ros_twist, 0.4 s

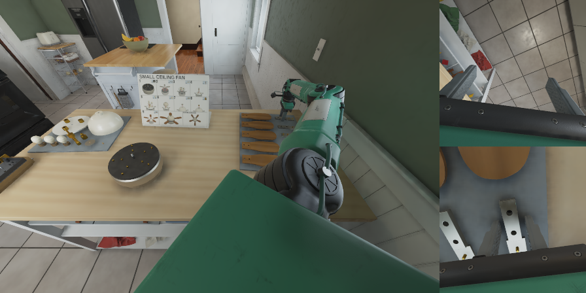R 235 -972 21, 0 0 -100, 49 -87 0, 38. L 479 463 367, 0 0 -100, 0 100 0, 110. Base. Head -55 45. Camera 100 -68 570, 41 -58 -71, -82 -58 0

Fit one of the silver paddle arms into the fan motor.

right_twist: {linear: {x: -0.001, y: 0.002, z: 0.001}, angular: {x: 0.00, y: 0.00, z: 0.00}}
right_gripper: {position: 0.000}
left_twist: {linear: {x: 0.000, y: 0.000, z: 0.000}, angular: {x: 0.00, y: 0.00, z: 0.00}}
left_gripper: {position: 0.110}
cmd_vel: {linear: {x: 0.000, y: 0.000}, angular: {z: 0.000}}
head: {pan: 0.00, tilt: 0.00}
